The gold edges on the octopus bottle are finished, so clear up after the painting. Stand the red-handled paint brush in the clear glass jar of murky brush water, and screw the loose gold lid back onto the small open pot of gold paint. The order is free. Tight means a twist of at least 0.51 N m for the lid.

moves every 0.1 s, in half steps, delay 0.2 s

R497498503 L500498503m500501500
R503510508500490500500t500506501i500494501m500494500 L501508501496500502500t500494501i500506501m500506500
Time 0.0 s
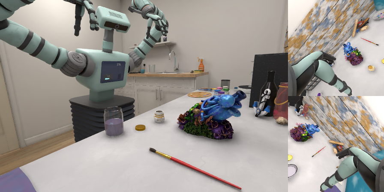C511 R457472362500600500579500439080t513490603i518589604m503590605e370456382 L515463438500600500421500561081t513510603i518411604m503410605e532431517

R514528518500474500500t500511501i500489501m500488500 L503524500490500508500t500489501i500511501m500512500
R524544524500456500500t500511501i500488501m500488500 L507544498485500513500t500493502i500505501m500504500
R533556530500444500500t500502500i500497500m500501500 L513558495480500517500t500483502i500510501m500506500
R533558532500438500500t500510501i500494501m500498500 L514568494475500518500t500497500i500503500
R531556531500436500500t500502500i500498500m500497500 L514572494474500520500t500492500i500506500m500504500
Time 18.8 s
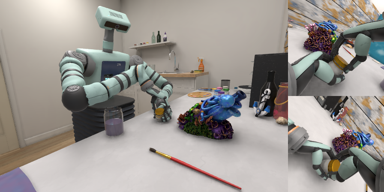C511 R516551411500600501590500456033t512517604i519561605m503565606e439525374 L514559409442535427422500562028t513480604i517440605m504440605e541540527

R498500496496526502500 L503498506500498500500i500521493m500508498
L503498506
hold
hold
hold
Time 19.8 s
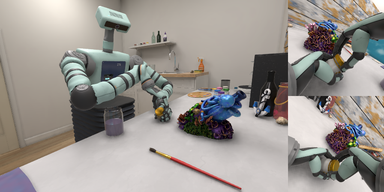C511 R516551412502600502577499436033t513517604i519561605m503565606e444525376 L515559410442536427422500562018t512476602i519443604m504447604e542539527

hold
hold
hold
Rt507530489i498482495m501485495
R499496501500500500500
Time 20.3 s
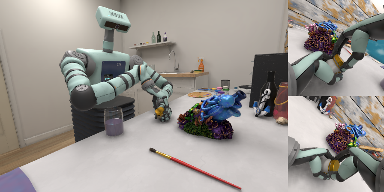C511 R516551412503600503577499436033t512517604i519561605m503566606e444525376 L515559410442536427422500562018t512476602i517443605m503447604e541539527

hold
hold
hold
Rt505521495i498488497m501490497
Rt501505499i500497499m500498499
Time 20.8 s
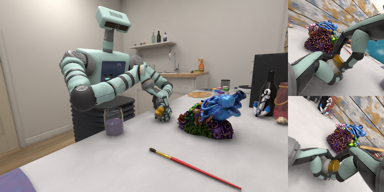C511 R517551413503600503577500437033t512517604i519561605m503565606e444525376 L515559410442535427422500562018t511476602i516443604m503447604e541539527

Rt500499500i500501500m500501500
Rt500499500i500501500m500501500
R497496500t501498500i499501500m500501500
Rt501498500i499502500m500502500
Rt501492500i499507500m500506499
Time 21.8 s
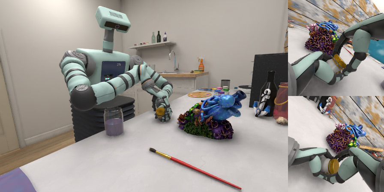C511 R516551412503600503577499436051t512509604i518572605m503573605e444525376 L515559410443536426421500562017t513476602i516443604m504448604e541540528

R491502489496422504500m500501500
R491500492500406500500
R494498497501412499500
R497498500501442499500
R499498501501472499500
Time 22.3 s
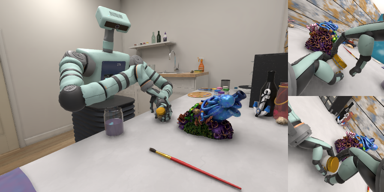C511 R515551410499600499598501480054t512506604i517573605m504573605e435524371 L515559410443535426421500561017t514476602i515443604m504448604e541540528

R499498504
hold
R497498503500498500500
hold
hold
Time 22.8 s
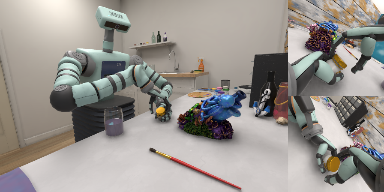C511 R515551410500600499600500508054t512506604i517573605m504573605e431524370 L515559410443535426421500561017t514476602i515443604m504448604e541540528

Ri502499501
hold
Ri502499500
hold
hold
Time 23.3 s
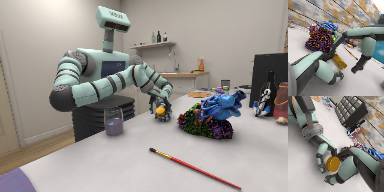C511 R515551410500600499600500509054t512506604i517573606m504573605e430524370 L515559410443535426421500561017t514476602i515444604m504448604e541540528

R499498504
hold
hold
Ri501499500
Rt500502500m500498500
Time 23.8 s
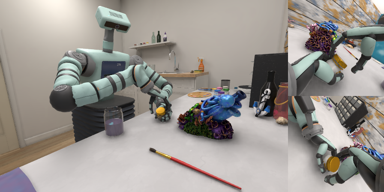C511 R515551410500600499600500509054t512506604i518573605m504573605e431524370 L515559410443535426421500561017t513476602i515444604m504448604e541540528

Rt501505500i500497500
R499498504t501509500i500495500
R500498506
R499498504t500506500i500494500m500497500
Rt500505500i500493500m500496500
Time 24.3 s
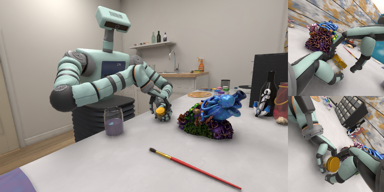C511 R515551410500600499600500509051t513509604i518572605m504571605e431524370 L515559410443535426421500561017t513476602i515444604m504448604e541540528

Rt500504500
Ri501493500m500497500
Rt500503500i501493500
R497498503501514501500t500504499i501492499m500497499
R497498503501530501500t500505499
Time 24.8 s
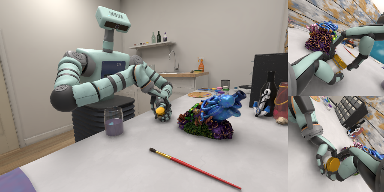C511 R515551411501600499600500509040t513516604i517570605m504568606e431524370 L515559410443535426421500561017t513476602i516444604m504449604e541540528

R497498503500538500500t501506499i500491499
R497498503499540501500t502510498i500489499m500495499
R499498501499540501500t503511498
R499498501499540499500t503512498i499489499m500494499
R499496501499540499500t503512498i499488499
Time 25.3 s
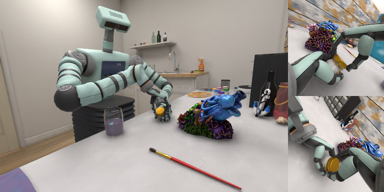C511 R515551411500600500599500484037t512518604i518568605m504567605e434524371 L515559410443536426421500562017t513476602i516444604m504449604e541540528

R499496501500540500500t504514497i498488499m500494499
R499496501500528500500
Rt507516496i498488498
R497496500499504501500t508517496i498487498m500493499
Rt509518496
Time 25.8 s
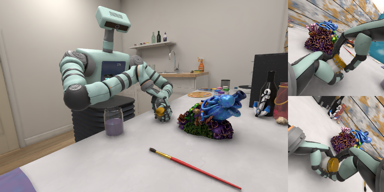C511 R516551411501600500588499453035t509518604i519565605m504566605e440524374 L515559410442535427422500562017t513476602i516443604m504449604e541539527

Rt509519495i498486497
Rt509521494i498485497m500493498
hold
R497496500500508500500t510523493i497484496m500492498
R499496499500520500500
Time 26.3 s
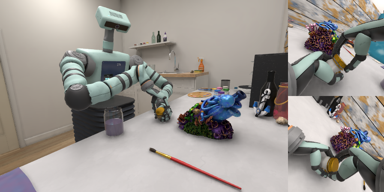C511 R516552411500600499588500452034t510518604i519565605m504565605e441524374 L515559410442536427422500562017t513476602i516443604m504449604e542539527

R500496500500526500500t510525492i497482496m500492498
R500496500500528500500t511526491m500492498
R500494500499522499500 Li501522492m500504498
Rt505528490i499481496
Rt505529489i499481495
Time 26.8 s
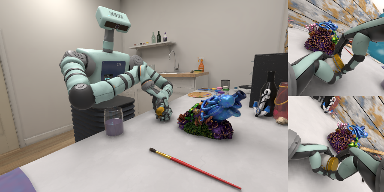C511 R516552411499600500579500438033t515518604i518565605m503563605e444524375 L515559410442536427422500562010t513471601i516446604m504452602e542539527

Rt505531488i499481495
hold
hold
hold
hold
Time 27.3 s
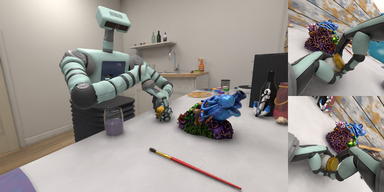C511 R516552411500600499576500436032t515518604i518564605m503562604e445523376 L515560410442536427422500562009t514472601i520447603m504452602e542539527

hold
Rt504530489
hold
hold
hold
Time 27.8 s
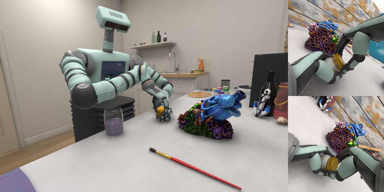C511 R516552411500600499576500436032t515518604i518564605m503562604e445523376 L515560410442536427422500562010t514472601i520447603m504452602e542539527

hold
hold
hold
hold
hold
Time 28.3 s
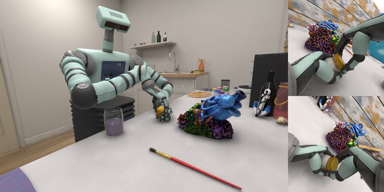C511 R516552411500600499576500435032t515518604i518564605m503562604e445523376 L515560410442536427421500562009t514472601i520447603m504452602e542539527

hold
Rt503531488i498481495m501495499
hold
hold
hold
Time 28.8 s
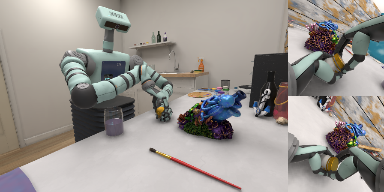C511 R516552411500600499576500435032t515518604i518564605m503562604e445523376 L515560410442536427421500562010t514472601i520447603m504452602e542539527

hold
hold
hold
hold
hold
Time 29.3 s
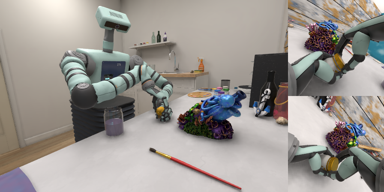C511 R516552411500600499576500435032t514518604i518564605m504562605e445523376 L515560410442536427421500562010t514472601i520447603m504452602e542539527

hold
hold
hold
hold
hold
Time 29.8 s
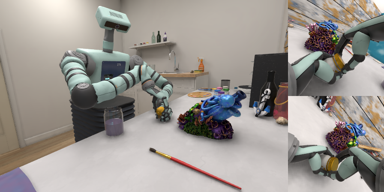C511 R516552411500600499576500435032t514518604i518564605m504562605e445523376 L515560410442536427421500562010t514472601i520447603m504452602e542539527

hold
hold
hold
hold
hold
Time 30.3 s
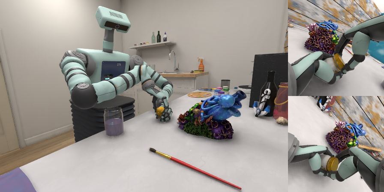C511 R516552411500600499576500435032t514518604i518564605m504562605e445523376 L515560410442536427421500562010t514472601i520447603m504452602e542539527

hold
hold
hold
hold
hold
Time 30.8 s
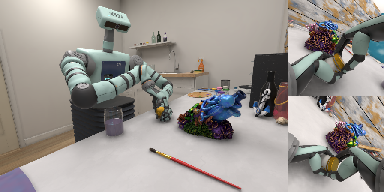C511 R516552411500600499576500435032t514518604i518564605m504562605e445523376 L515560410442536427421500562010t514472601i520447603m504452602e542539527

hold
hold
hold
hold
hold
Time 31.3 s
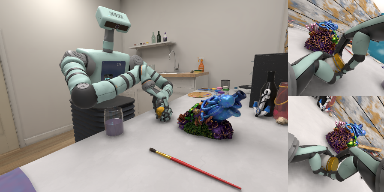C511 R516552411500600499576500435032t514518604i518564605m504562605e445523376 L515560410442536427421500562010t514472601i520447603m504452602e542539527

hold
hold
hold
hold
hold
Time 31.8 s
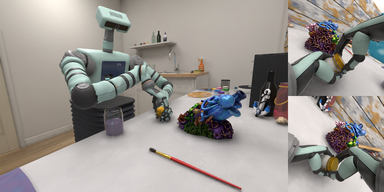C511 R516552411500600499576500435032t514518604i518564605m504562605e445523376 L515560410442536427421500562010t514472601i520447603m504452602e542539527

hold
hold
hold
Rm501496500
hold
